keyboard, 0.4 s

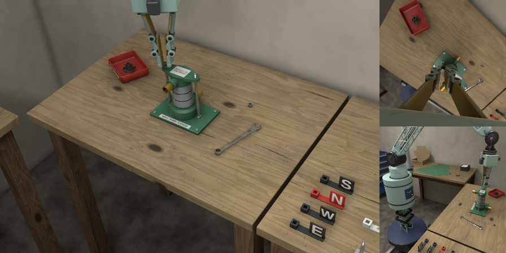R -135 810 1214, 0 100 0, 100 0 -9, 12. Camera 997, -5 66 75, 100 8 0

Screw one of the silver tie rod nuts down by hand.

> e10 z10
